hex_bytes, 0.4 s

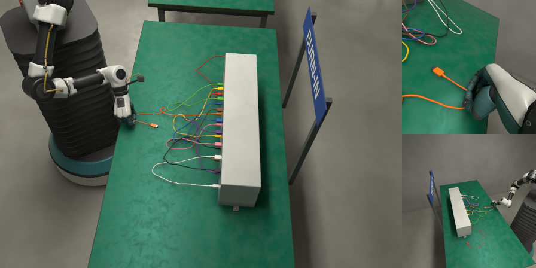R -250 1343 1001, 29 96 -2, -6 0 -100, 0, tips 19 39 106, 19 53 108, 7 44 66, -10 42 57, -22 41 52. Base. Camera 1344, 3 82 57, 100 -3 0

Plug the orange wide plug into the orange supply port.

800800800800800800D3D80377181D7F08998197FA7FC82E8017F782C7FC7F9820800800800
